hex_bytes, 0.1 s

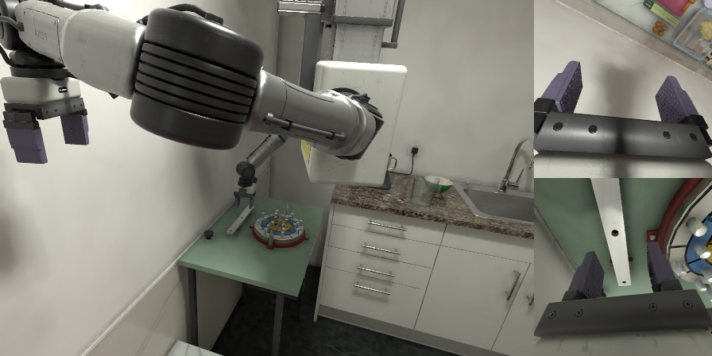R -71 652 1311, 0 100 0, 97 0 -23, 56. L -328 145 466, 0 100 0, -3 0 -100, 94. Base. Camera 1572, 2 36 93, 100 -6 0

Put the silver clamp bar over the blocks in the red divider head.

8027E080C801800834681800800800800800800000800800800
